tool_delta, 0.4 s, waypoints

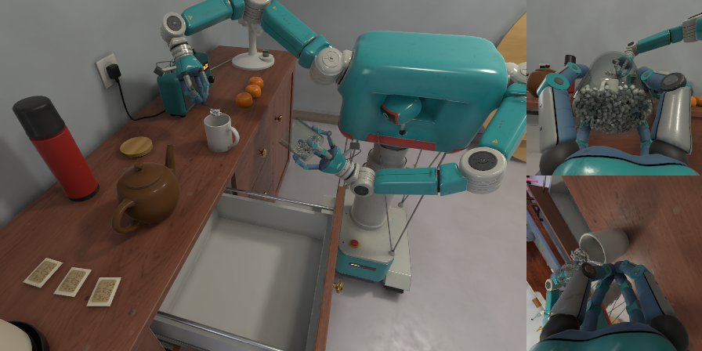R -198 416 816, 33 80 -49, 22 44 87, 1, tips 0 -6 122, 9 0 125, 0 8 124, -8 0 123. L 114 495 692, -82 -52 24, 56 -65 52, 81, tips 0 47 123, 50 0 123, 0 -48 123, -46 0 123. Camera 770, -1 67 74, 100 2 0

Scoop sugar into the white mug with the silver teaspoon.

R498503508488514507499t500502498i492500496m500492496r504500498 L500501500500500500485t500470492i457500487m500543486r542500485
